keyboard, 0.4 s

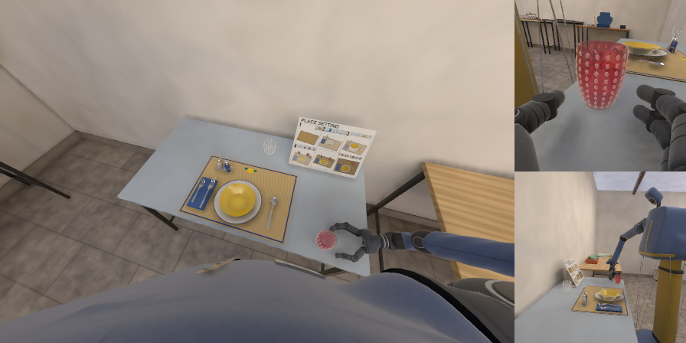R 373 862 190, -98 21 3, 4 0 100, 96, tips 0 -60 177, 15 58 178, -15 58 178. Base. Head 4 55. Camera 909, -1 82 57, 100 1 0

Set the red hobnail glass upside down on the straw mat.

> a30 f7 w2
